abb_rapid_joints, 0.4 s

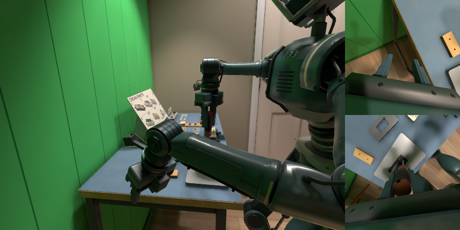R joints 92 12 -88 105 -89 92 131, 367 29 171, 3 0 -100, -61 -79 -2, 32. L joints 32 55 -31 97 -113 71 -11, 527 317 63, 40 -27 -87, -56 -83 0, 48. Torso joints 401. Base. Camera 349 712 381, 22 -94 -25, -98 -21 -4
T_ROB_R: MoveAbsJ [91.7,11.5,-87.7,104.6,-89.3,92.2,130.9], vmax, fine, tool0;
T_ROB_R: g_MoveTo 32.2;
T_ROB_L: MoveAbsJ [32.0,54.6,-30.7,96.8,-113.0,70.8,-11.3], vmax, fine, tool0;
T_ROB_L: g_MoveTo 48.3;
Set_torso [401.5];
Set_base [0.0,0.0,0.0];

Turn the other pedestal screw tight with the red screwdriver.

T_ROB_R: MoveAbsJ [91.3,11.4,-87.9,104.2,-89.5,91.9,137.4], vmax, fine, tool0;
T_ROB_R: g_MoveTo 26.5;
T_ROB_L: MoveAbsJ [32.1,54.6,-30.7,96.7,-113.0,70.8,-11.4], vmax, fine, tool0;
Set_base [0.1,0.0,0.0];
